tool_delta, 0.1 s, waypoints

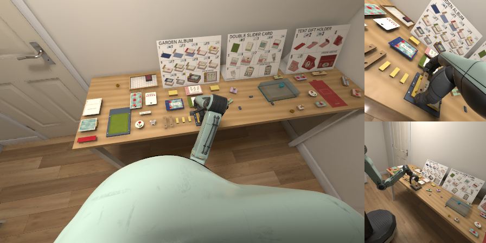R 100 658 479, 0 100 2, -16 -2 99, 78, tips 20 8 149, 31 104 150, 8 105 150, -13 52 67. Base. Head -19 58. Camera 720, 0 84 54, 100 0 0

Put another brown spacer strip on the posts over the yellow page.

R500500504500500501485t500509500i499495500m500497500r500500500
